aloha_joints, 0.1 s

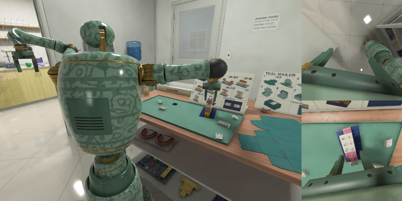R joints 77 107 -73 94 -114 98 -16, 315 -637 112, 0 -1 -100, -43 -90 1, 48. L joints 124 12 63 99 13 136 8, 252 580 335, 0 0 -100, 0 -100 0, 110. Torso joints 245. Base. Camera -642 -295 453, 94 7 -34, 7 -100 -2
[2.161, 0.211, 1.097, 1.734, 0.227, 2.373, 0.147, 1.00, 1.336, 1.863, -1.279, 1.648, -1.989, 1.711, -0.285, 0.44, 0.245, 0.000, 0.000, 0.000]

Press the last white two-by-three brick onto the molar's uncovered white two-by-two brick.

[2.160, 0.211, 1.097, 1.734, 0.228, 2.373, 0.147, 1.00, 1.322, 1.873, -1.215, 1.671, -2.008, 1.773, -0.319, 0.44, 0.246, 0.000, 0.000, 0.000]
